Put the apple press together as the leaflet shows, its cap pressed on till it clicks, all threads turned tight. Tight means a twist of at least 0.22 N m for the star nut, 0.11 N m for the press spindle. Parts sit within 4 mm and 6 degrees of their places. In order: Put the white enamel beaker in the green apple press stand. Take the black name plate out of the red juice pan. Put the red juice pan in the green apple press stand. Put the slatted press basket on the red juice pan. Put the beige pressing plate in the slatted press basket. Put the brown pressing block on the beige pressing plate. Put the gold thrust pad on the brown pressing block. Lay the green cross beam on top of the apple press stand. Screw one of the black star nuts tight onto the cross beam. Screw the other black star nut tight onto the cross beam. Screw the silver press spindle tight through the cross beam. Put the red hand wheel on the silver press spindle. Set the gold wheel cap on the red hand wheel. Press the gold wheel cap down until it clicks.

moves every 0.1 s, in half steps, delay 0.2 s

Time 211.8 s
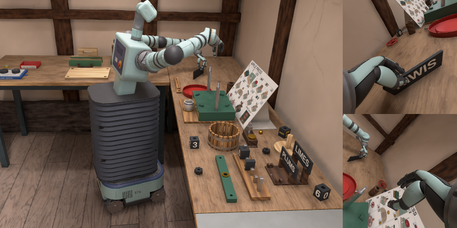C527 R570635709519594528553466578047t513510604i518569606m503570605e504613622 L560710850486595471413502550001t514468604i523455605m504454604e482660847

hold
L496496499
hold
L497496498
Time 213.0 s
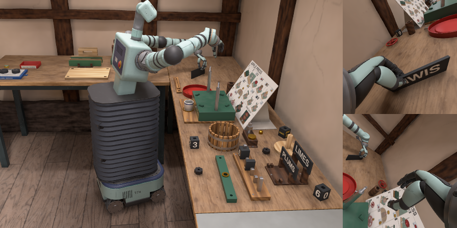C527 R570635709519594528553466578047t513510604i518569606m503570605e504613622 L560710850485595472413501550001t510468604i516456605m504452605e482659847

L498498496506500505500i502513494
L497498498505500504500
L497498498
hold
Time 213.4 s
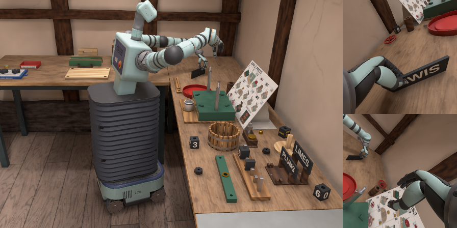C527 R570635709519594528553466578047t513510604i518569606m503570605e504613622 L561710849480595477414494550001t510468604i514456605m504453605e484658845

hold
Lt505486495i502511496m500505498
Lt502495499i501503499m500502500
Lt500501500i499500500m500499500
Lt500501500i499499500m500499500
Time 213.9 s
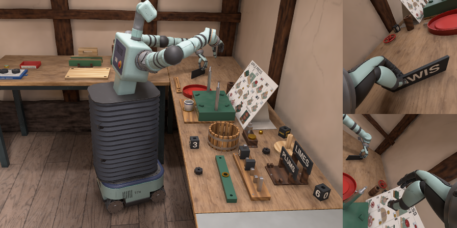C527 R570635709519594528553466578047t513510604i518569606m503570605e504613622 L561710849479595477414493550002t510468604i515455605m503452605e485657845

Lt500501500i499498500m500498500
Lt500502500i499497500m500497500
Lt501505500i499493500m500494500
Lt502511500i501488500m500491500
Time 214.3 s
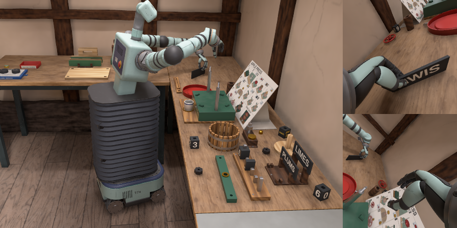C527 R570635709519594528553466578047t513510604i518569606m503570605e504613622 L561710849479595477414493550006t510470604i514453605m503451605e485658845

Lt502512500i503487500m500491500
Lt502509500m500492500
Li503495500
Li502498500
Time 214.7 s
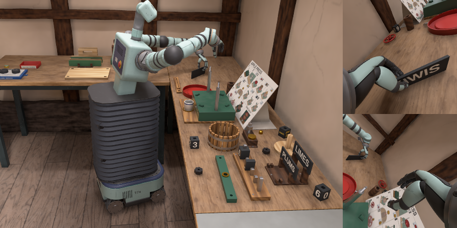C527 R570635709519594528553466578047t513510604i518569606m503570605e504613622 L561710849479595477414493550027t512481604i515441605m503441605e485658845

hold
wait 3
L496496499
L496492499
L496476499
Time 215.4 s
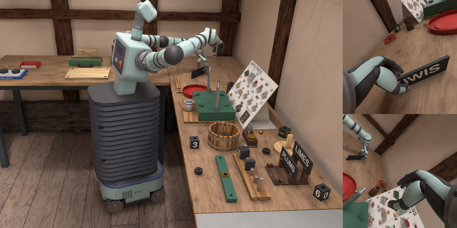C527 R570635709519594528553466578047t513510604i518569606m503570605e504613622 L561710849479595477414493550034t512484604i518438605m503437605e485658845

L495456496
L497432488
L497420473
L500436443498502499500
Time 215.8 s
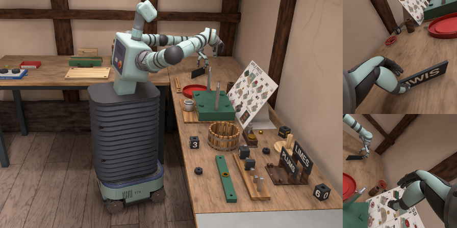C527 R570635709519594528553466578047t513510604i518569606m503570605e504613622 L561701848479595478414493550034t512484604i518438605m503437605e483654848

L502460414498504499500
L502476400498506499500
L503486395497506498500
L503492395497504498500
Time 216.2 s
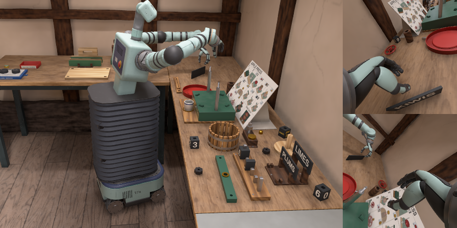C527 R570635709519594528553466578047t513510604i518569606m503570605e504613622 L562692831479595478415494552034t512484604i518438605m503437605e480651851

L505496396497504498500
L505498396497506498500e525500476
L505500396498506499500
L504500398498504499500
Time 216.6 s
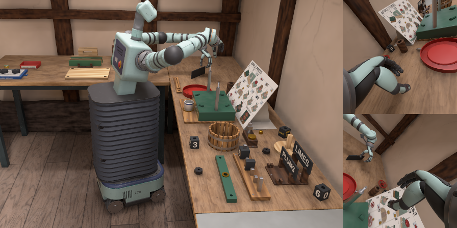C527 R570635709519594528553466578047t513510604i518569606m503570605e504613622 L564691808480595477417496556034t512484604i518438605m503437605e483651848

L505498396497504498500
L503500395497506498500
L504502398497506498500
L504504398497506498500
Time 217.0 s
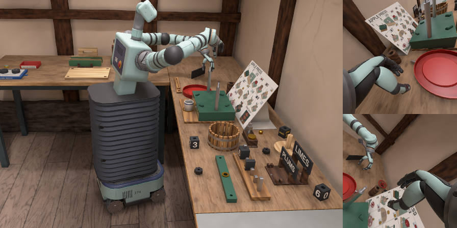C527 R570635709519594528553466578047t513510604i518569606m503570605e504613622 L565692788480595477419497558034t512484604i518438605m503437605e488652843

L504508398
L504514401498504499500
L503522402498506496500
L501536411e527518437
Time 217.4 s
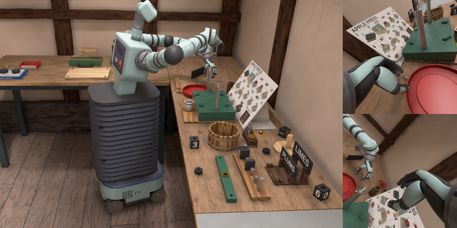C527 R570635709519594528553466578047t513510604i518569606m503570605e504613622 L567694762479595477422498562034t512484604i518438605m503437605e497654828

L502546427498502499500e520522440
L502548454498502499500
L498542479
L496522495
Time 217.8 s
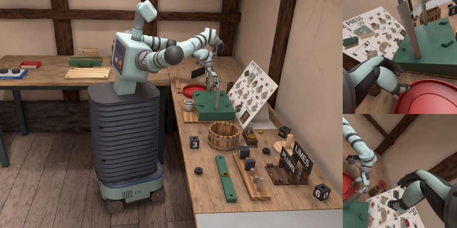C527 R570635708519594528553466578047t513510604i518569606m503570605e504613622 L568704745480595477423499564034t512484604i518438605m503437605e502659816

L497504500
hold
hold
hold
hold
